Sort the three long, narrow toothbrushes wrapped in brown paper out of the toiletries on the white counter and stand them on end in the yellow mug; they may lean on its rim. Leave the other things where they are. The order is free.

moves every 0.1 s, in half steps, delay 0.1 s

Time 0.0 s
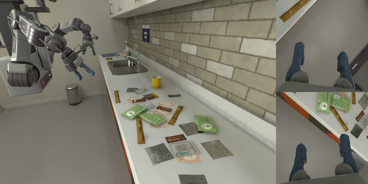C525 R435557418543587523587466466072e365492437 L407549525509591459434475429072e343505563

hold
B502499497
B507498490
B514496479
B521494468
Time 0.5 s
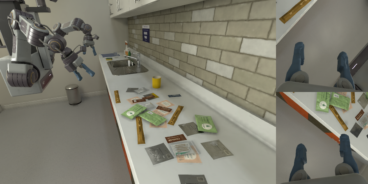C525 R436557416544587522587466464072e366492436 L409549524508591459433475431072e345505563

B527491459
B533489450
B538487441
B542485434
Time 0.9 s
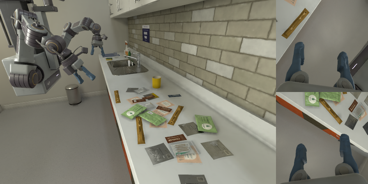C525 R441557402546587516581466453072e373492432 L429549512503591458424475440072e367505560

B546483428
B549482424
B551481420
B553480419
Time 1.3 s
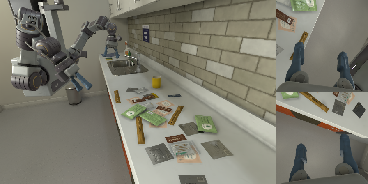C525 R446557377549587506569465437072e385492422 L457549488494591458413475457072e405505548

B553480418
B552481419
B550481421
B548482425
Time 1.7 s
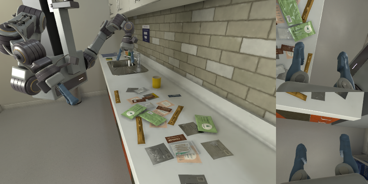C525 R444557349549587494552466422072e395492407 L481549454484591461405475480072e446505524

B545484430
B541486437
B536488445
B530489453
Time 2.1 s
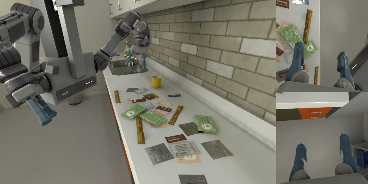C525 R437557325547587484534466413072e403492390 L496549419476591465403475501072e480505491

B524492462
B518494472
B512497482
hold
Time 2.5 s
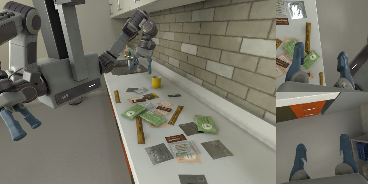C525 R432557316545587480527466410072e404492384 L499549404473591468404475509072e489505479

hold
hold
hold
hold
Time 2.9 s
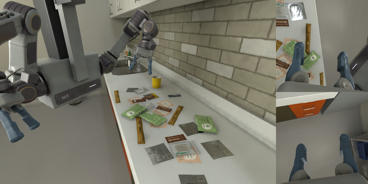C525 R432557316545587480526466410072e404492383 L500549404473591468404475509072e491505477

hold
L498524502501498494500
L496550503502494488480
L493584505503492481500
L491606505505490477500
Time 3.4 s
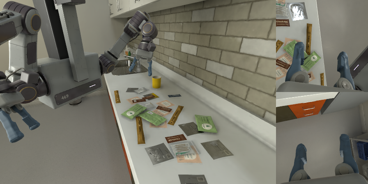C525 R432557316545587480526466410072e404492383 L500552404476592468403477508072e491506478

L491624507504490475500
L491632507504490475500
L491638507504490475500
L491640507504490475500
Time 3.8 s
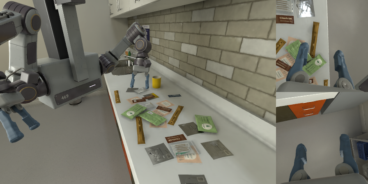C525 R432557316545587480526466410072e404492383 L498570404489595470401490502052e496511480

L491640507504490475500
L491640507504490475500
L496640503504488471500
L500634498506488473500
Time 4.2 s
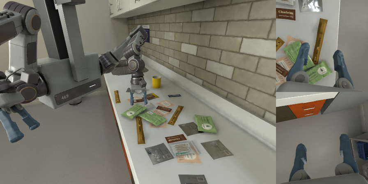C525 R432557316545587480526466410072e404492383 L497593405504596472400503497052e500515474

L503614493514492488500
L505592491523496507500
L508570489527500520500
L510556486528502526500
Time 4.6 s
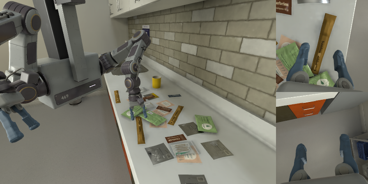C525 R432557316545587480526466410072e404492383 L497612405513597479401512492052e503521459

L508552487521502521500
L506552489
L505540493
L502522498502500502500
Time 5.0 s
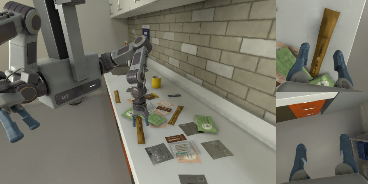C525 R432557315545587480526465410072e404492383 L499621403501600492400501494052e504528451

L502508500
hold
hold
hold
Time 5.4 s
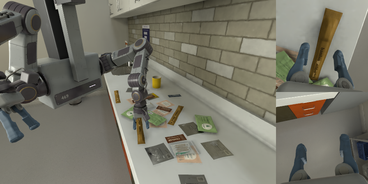C525 R432557316545587480526466410072e404492383 L499624402501600493400500494052e505530449

L496514501498500500492
L494530501
L492540501500498500500
L494538501
L496532499
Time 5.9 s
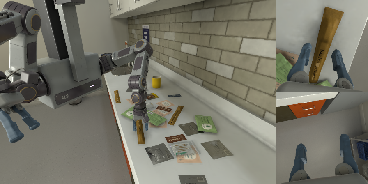C525 R432557316545587480526466410072e404492383 L498628403500600493400500494044e505532448

L498526500
hold
hold
hold
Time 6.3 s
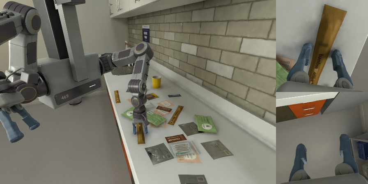C525 R432557316545587480526466410072e404492383 L498632402501600493400500493044e506535447

hold
L500508500500500500490
L500508500500500500490e504512501
L500508500500500500490
hold
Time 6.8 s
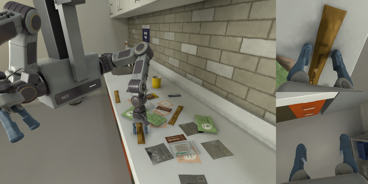C525 R432557316545587480526466410072e404492383 L498632402501600493400500493041e506535447

L500508500500500500490
L500508500500500500492
hold
hold
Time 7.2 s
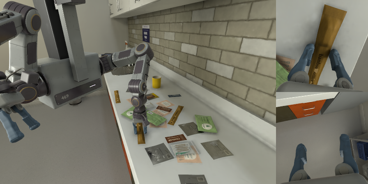C525 R432557316545587480526466410072e404492383 L498632402501600493400500493032e506535447

hold
hold
L498502502496500501496
L498490502490500499500
L500474500482500499500
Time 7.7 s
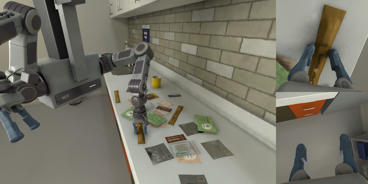C525 R432557316545587480526466410072e404492383 L498632402500600493400500493031e506535447

L501458496471500498500
L501446490463500497500
L500440486455500497500
L501438480453500497500
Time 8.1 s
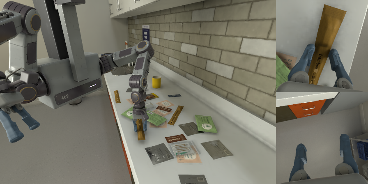C525 R432557315545587480526466410072e404492383 L498627402502598480400500493030e508533455

L502442471455500499500
L503438465465500499500
L503426463478500499500
L503412467
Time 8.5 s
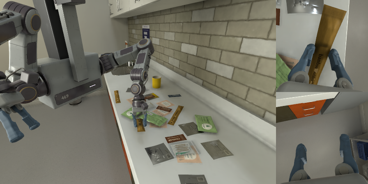C525 R432557316545587480526466410072e404492383 L498617398503590457400500493030e509532468

L501402478
L500416486
L499446494
hold
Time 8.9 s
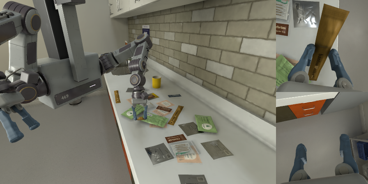C525 R432557315545587480526466410072e404492383 L498603394503588452400500493030e506524470

L500492498
hold
hold
B500499501
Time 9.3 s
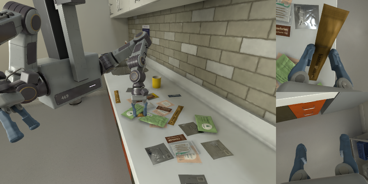C525 R432557316545587480526466410072e404492383 L498599393503588453400500493030e505523471

B505494510
B515486526
B526476543
B534468556
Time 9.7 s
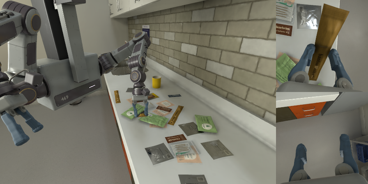C525 R438557312546587482530466411072e406492379 L501600393505588453401500488030e504523471

B539463564
B540463566
B537466562
B530472551
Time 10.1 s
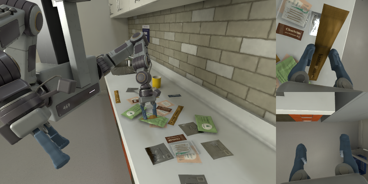C525 R465557298548587491546466418072e420492359 L512599389514588455405500470030e501523466

B521480535
B510491517
hold
hold
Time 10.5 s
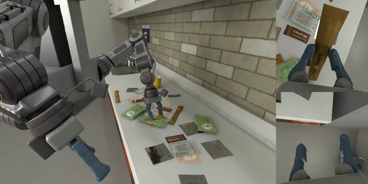C525 R479557293549587495554466423072e431492348 L517599388518588456408500462030e499523464

hold
hold
hold
hold
L499494510500510502500
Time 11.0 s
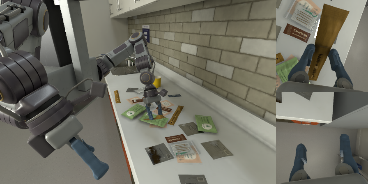C525 R478557294549587495553466423072e431492349 L517599389518588456407500462030e499523464

L501486520499520506500
L501478536499532510500
L503474546500538512500
L504472554498544512500
